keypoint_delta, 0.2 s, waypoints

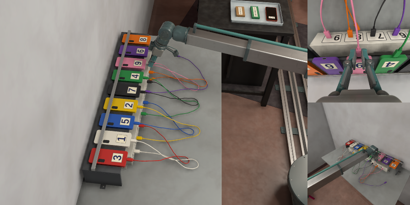R -14 1308 1432, -34 94 4, -12 0 -99, 12. Base. Camera 1434, 0 75 66, 100 0 0

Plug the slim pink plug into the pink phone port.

R491500501499500487501500511 B500500500
